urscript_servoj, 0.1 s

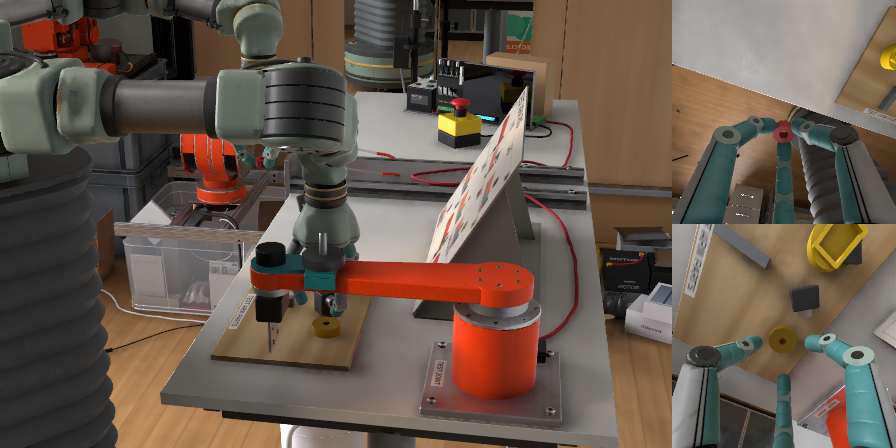R joints 97 54 -121 108 -115 77 -102, 455 -316 67, 0 0 -100, 68 -73 0, 56, tips 0 -36 146, 31 18 147, -31 18 147. L joints 99 8 -107 68 -104 94 -61, 579 20 169, 0 0 -100, 0 -100 0, 21, tips 0 18 146, 16 -9 146, -16 -9 147. Torso joints 371. Base. Camera -361 -1359 723, 58 72 -38, 78 -63 -1
servoj([1.7013, 0.9440, -2.1053, 1.8780, -2.0129, 1.3452, -1.7762]) # right
rq_move(155) # right
set_thumb([0.000, -0.036, 0.146]) # right
set_index([0.031, 0.018, 0.147]) # right
set_middle([-0.031, 0.018, 0.147]) # right
servoj([1.7264, 0.1330, -1.8733, 1.1874, -1.8127, 1.6399, -1.0562]) # left
rq_move(217) # left
set_thumb([0.000, 0.018, 0.146]) # left
set_index([0.016, -0.009, 0.146]) # left
set_middle([-0.016, -0.009, 0.147]) # left
set_torso([0.371])
set_base([0.000, 0.000, 0.0000])

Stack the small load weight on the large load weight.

servoj([1.6664, 0.9311, -2.1033, 1.8609, -2.0239, 1.3191, -1.7604]) # right
rq_move(156) # right
servoj([1.7261, 0.1323, -1.8735, 1.1849, -1.8123, 1.6401, -1.0580]) # left
rq_move(244) # left
set_thumb([0.000, 0.010, 0.143]) # left
set_index([0.007, -0.003, 0.142]) # left
set_middle([-0.007, -0.003, 0.141]) # left
